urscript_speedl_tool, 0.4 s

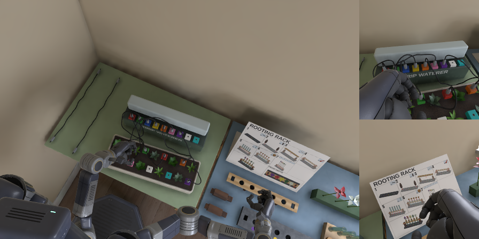R 421 1177 120, -32 67 67, 90 0 43, 12, tips 18 27 106, 18 66 108, 6 43 74, -10 41 66, -21 39 60. L -101 1210 278, 53 82 -20, -19 -11 -98, 12, tips 17 -27 107, 18 -66 107, 6 -43 74, -10 -40 66, -21 -39 60. Base. Camera 1477, 8 93 36, 100 -8 0

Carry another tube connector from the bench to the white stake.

speedl(in_tool([0.096, -0.084, 0.103, -0.05, -0.02, 0.04]), a=5) # right
rq_move(223) # right
set_thumb([0.000, 0.000, 0.000]) # right
set_index([0.000, 0.000, 0.000]) # right
set_middle([0.000, 0.000, 0.000]) # right
set_ring([0.000, 0.000, 0.000]) # right
set_little([0.000, 0.000, 0.000]) # right
speedl(in_tool([-0.195, -0.020, -0.133, 0.08, -0.44, -0.45]), a=5) # left
rq_move(222) # left
set_thumb([0.000, 0.000, 0.000]) # left
set_index([0.000, 0.000, 0.000]) # left
set_middle([0.000, 0.000, 0.000]) # left
set_ring([0.000, 0.000, 0.000]) # left
set_little([0.000, 0.000, 0.000]) # left
set_base([0.000, 0.000, 0.000])
